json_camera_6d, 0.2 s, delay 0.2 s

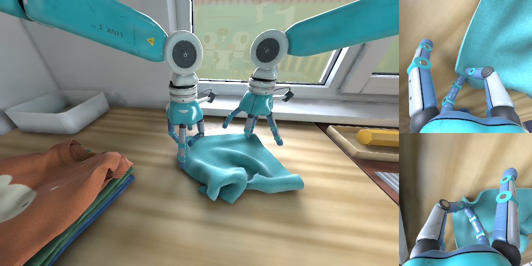R 145 1 419, -1 82 57, -54 48 -69, 1, tips 0 -8 120, 83 0 119, 0 6 120, -76 0 121. L -35 27 386, 0 82 57, 100 4 -5, 2, tips 0 8 120, 75 0 122, 0 -7 120, -75 0 122. Base. Head 0 35. Camera 267, 0 -82 -58
{"right": {"position": [0.145, 0.001, 0.419], "rotation": [0.842, 0.314, -0.438, -0.539, 0.478, -0.694], "gripper": 0.001, "thumb": [0.000, -0.008, 0.120], "index": [0.083, 0.000, 0.119], "middle": [0.000, 0.006, 0.120], "ring": [-0.076, 0.000, 0.121]}, "left": {"position": [-0.035, 0.027, 0.386], "rotation": [0.065, -0.571, 0.818, 0.998, 0.039, -0.052], "gripper": 0.002, "thumb": [0.000, 0.008, 0.120], "index": [0.075, 0.000, 0.122], "middle": [0.000, -0.007, 0.120], "ring": [-0.075, 0.000, 0.122]}, "base": [0.000, 0.000, 0.000], "head": [0.002, 0.612]}

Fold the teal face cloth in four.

{"right": {"position": [0.145, -0.013, 0.410], "rotation": [0.843, 0.314, -0.437, -0.538, 0.478, -0.694], "gripper": 0.000, "thumb": [0.000, 0.003, 0.113], "index": [0.085, 0.000, 0.118], "middle": [0.000, -0.009, 0.109], "ring": [-0.076, 0.000, 0.121]}, "left": {"position": [-0.035, 0.014, 0.377], "rotation": [0.064, -0.571, 0.819, 0.998, 0.039, -0.051], "gripper": 0.000, "thumb": [0.000, -0.003, 0.113], "index": [0.076, 0.000, 0.122], "middle": [0.000, 0.009, 0.109], "ring": [-0.076, 0.000, 0.122]}, "base": [0.000, 0.000, 0.000], "head": [0.002, 0.614]}
